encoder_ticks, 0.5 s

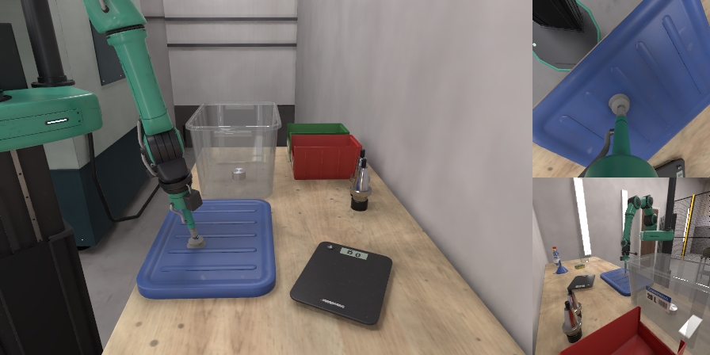R joints -50 30 59 80 75 9 -31, 267 315 15, -1 22 -98, -13 97 22, 0. Torso joints 937. Camera 876 -79 489, -64 66 -39, 72 69 0
1476,2388,2716,2958,2902,2150,1690,0,937

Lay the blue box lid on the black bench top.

1475,2391,2715,2958,2901,2147,1692,40,937
